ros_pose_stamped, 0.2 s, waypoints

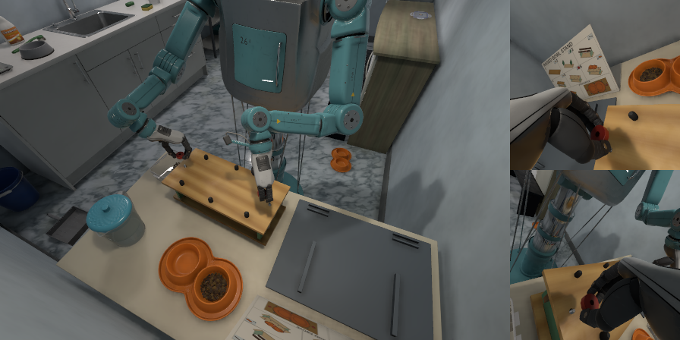R 445 -132 196, -1 0 -100, -57 82 1, 21, tips 14 28 125, 21 65 125, 4 63 125. L 442 210 202, -1 -1 -100, -67 -74 1, 22, tips 15 -26 124, 21 -62 125, 5 -63 125. Base. Camera 789 424 787, -54 -37 -76, -53 85 -3
right_pose: {position: {x: 0.4449, y: -0.1319, z: 0.1959}, orientation: {x: 0.301, y: -0.953, z: -0.003, w: 0.007}}
right_gripper: {position: 0.0210}
right_thumb: {thumb_x: 0.0144, thumb_y: 0.0278, thumb_z: 0.1245}
right_index: {index_x: 0.0211, index_y: 0.0646, index_z: 0.1254}
right_middle: {middle_x: 0.0039, middle_y: 0.0630, middle_z: 0.1250}
left_pose: {position: {x: 0.4421, y: 0.2099, z: 0.2022}, orientation: {x: 0.933, y: -0.360, z: -0.002, w: 0.005}}
left_gripper: {position: 0.0216}
left_thumb: {thumb_x: 0.0148, thumb_y: -0.0260, thumb_z: 0.1241}
left_index: {index_x: 0.0209, index_y: -0.0622, index_z: 0.1255}
left_middle: {middle_x: 0.0047, middle_y: -0.0630, middle_z: 0.1252}
base: {forward: 0.0000, left: 0.0000, turn_left: 0.000}

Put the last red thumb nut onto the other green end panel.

right_pose: {position: {x: 0.4435, y: -0.1314, z: 0.1749}, orientation: {x: 0.343, y: -0.939, z: -0.003, w: 0.007}}
right_gripper: {position: 0.0064}
right_thumb: {thumb_x: 0.0165, thumb_y: 0.0418, thumb_z: 0.1210}
right_index: {index_x: 0.0203, index_y: 0.0537, index_z: 0.1223}
right_middle: {middle_x: 0.0044, middle_y: 0.0602, middle_z: 0.1240}
left_pose: {position: {x: 0.4282, y: 0.2264, z: 0.1762}, orientation: {x: 0.940, y: -0.340, z: -0.002, w: 0.005}}
left_gripper: {position: 0.0066}
left_thumb: {thumb_x: 0.0158, thumb_y: -0.0391, thumb_z: 0.1210}
left_index: {index_x: 0.0208, index_y: -0.0530, index_z: 0.1225}
left_middle: {middle_x: 0.0041, middle_y: -0.0588, middle_z: 0.1234}
